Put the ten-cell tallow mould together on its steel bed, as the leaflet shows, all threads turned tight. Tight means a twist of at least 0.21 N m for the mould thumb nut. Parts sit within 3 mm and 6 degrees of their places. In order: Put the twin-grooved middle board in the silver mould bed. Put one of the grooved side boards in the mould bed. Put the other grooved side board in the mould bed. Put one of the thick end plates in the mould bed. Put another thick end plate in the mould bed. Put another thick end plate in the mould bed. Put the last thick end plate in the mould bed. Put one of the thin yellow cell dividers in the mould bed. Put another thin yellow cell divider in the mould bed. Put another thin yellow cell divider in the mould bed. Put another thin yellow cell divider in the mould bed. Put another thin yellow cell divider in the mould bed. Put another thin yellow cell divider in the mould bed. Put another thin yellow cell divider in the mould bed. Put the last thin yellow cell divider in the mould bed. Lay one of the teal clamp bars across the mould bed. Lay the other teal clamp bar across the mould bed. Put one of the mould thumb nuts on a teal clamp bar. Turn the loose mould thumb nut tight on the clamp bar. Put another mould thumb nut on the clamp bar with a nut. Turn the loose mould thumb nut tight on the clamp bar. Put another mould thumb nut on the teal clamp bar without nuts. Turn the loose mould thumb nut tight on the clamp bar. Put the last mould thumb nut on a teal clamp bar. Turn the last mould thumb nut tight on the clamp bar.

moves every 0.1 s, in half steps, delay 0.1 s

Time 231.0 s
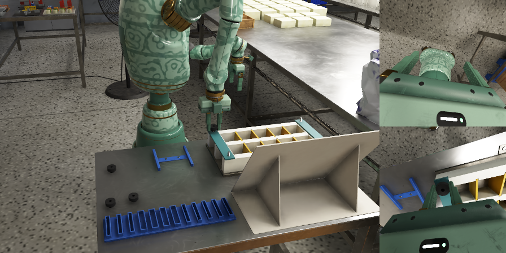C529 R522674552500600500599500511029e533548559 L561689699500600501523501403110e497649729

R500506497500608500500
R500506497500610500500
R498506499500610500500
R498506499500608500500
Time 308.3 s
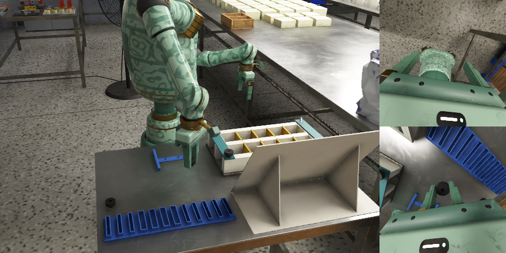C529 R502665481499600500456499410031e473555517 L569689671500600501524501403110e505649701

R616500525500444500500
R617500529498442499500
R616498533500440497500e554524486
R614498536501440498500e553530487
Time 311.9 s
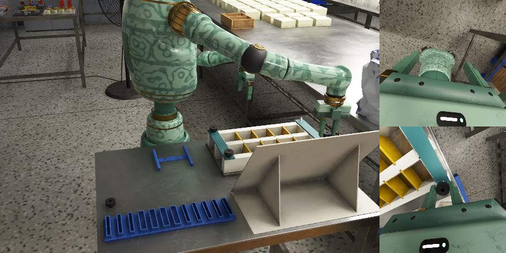C529 R621669530500600500600500497031e551599534 L569689671500600501524501403110e505649701

R500510500
R500510500
R500508500
R499508502
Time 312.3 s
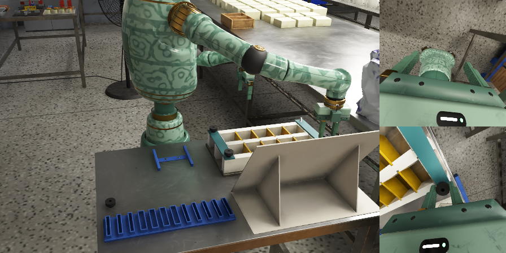C529 R621672530500600500600500497031e551600535 L569689671500600501524501403110e505649701

R499508502
R500508500
R500508500
R498506499
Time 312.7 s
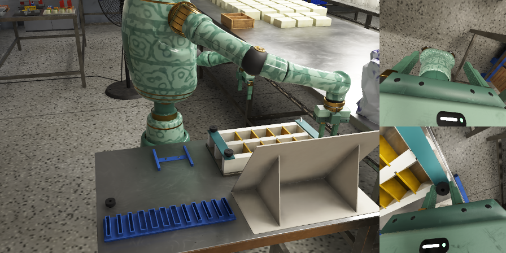C529 R621674530500600500600500497031e552601536 L569689671500600501524501403110e505649701

R498504499
hold
hold
R500500500
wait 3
R498502499500522500500
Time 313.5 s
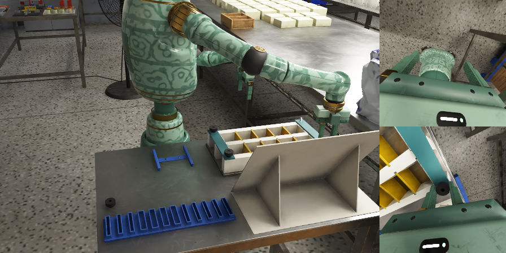C529 R621674530500600500600500497031e552601536 L569689671500600501524501403110e505649701

R498504499500548500500
R498504499498576499500
R498504499498596499500
R498504499500604500500
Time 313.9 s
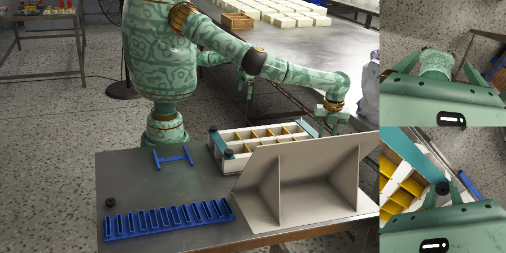C529 R621674530500600500593500463031e552602536 L569688671500600501524501403110e505649701

R498504499500606500500
R498504499500608500500
R498504499500608500500
R498504499500606500500
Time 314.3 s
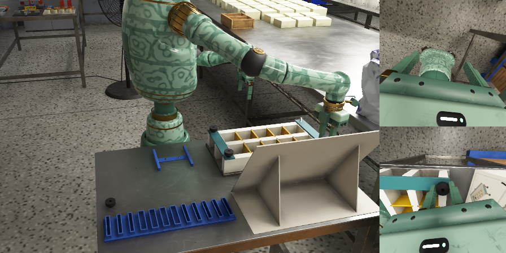C529 R621674530500600500538500407031e551603536 L569689671500600501524501403110e505649701

R498504499500606500500
R498504499500606500500
R498506499500606500500
R498506499500608500500
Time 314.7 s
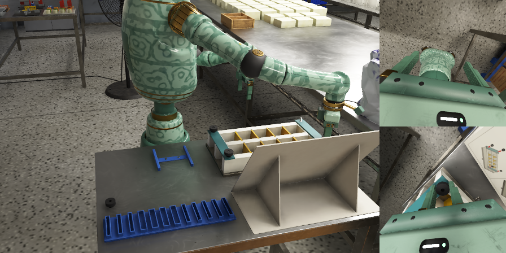C529 R621674530500600500459500409031e551604536 L569689671500600501524501403110e505649701

R498506499500608500500
R500506500500606500500e498516506
R500506500500606500500
R498506499500606500500
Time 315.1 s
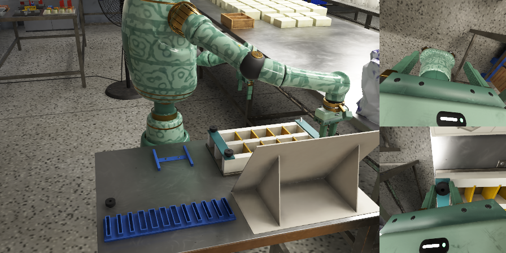C529 R621674530500600500405500467031e551606537 L569689671500600501524501403110e505649701

R498506499500606500500
R500506500500608500500
R500506500500608500500
R500506500500606500500
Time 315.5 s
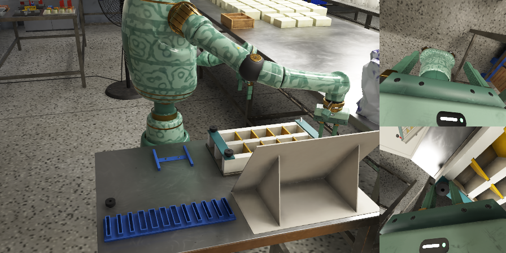C529 R621674530500600500411500547031e550608537 L569688671500600501524501403110e505649701

R498506499500606500500e501498498
R498506499500606500500
R498506499500604500500
R498506499500584500500
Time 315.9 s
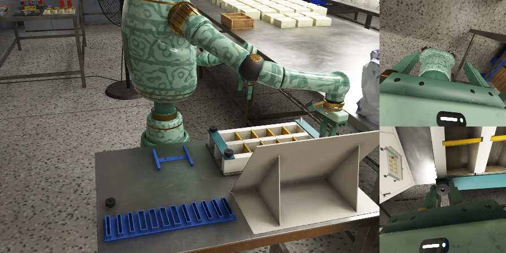C529 R621674530500600500473500596031e550608537 L569688671500600501524501403110e505649701

R498506499500560500500
R498506499500534500500
hold
hold
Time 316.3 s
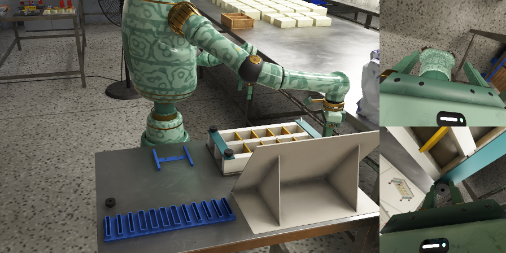C529 R621674530500600500520500598031e550609538 L569688671500600501524501403110e505649701

R500500500
hold
hold
hold
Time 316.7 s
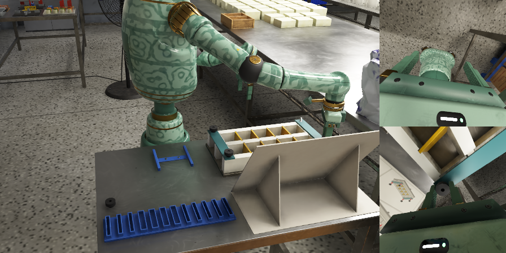C529 R621674530500600500520500598031e550609538 L569689671500600501524501403110e505649701

R498502499500478500511
R498506499500452500500
R500504500500426500500
R500498500500406500500
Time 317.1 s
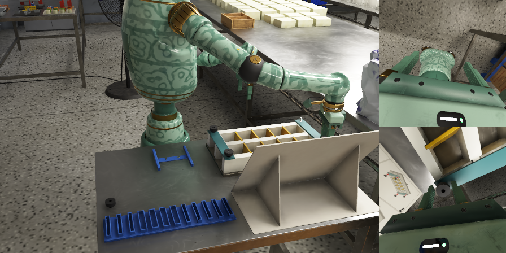C529 R621675529500600500495500600042e550609538 L569689671500600501524501403110e505649701

R500496500500398500500
R500498500500398500500
R497500500500398500500
R499498502500396500500
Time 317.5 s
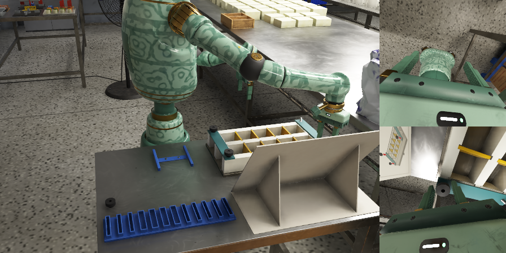C529 R621675529500600500426500568042e551607537 L569688671500600501524501403110e505649701

R499498502500396500500
R498498499500398500500
R500498500500398500500
R500500500500396500500
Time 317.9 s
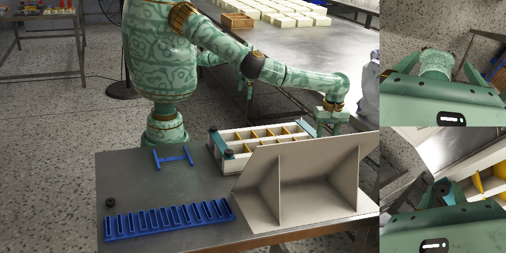C529 R621675530500600500400500495042e551605536 L569689671500600501524501403110e505649701

R498500499500396500500
R498498499500398500500
R499498502500398500500
R499498502500396500500
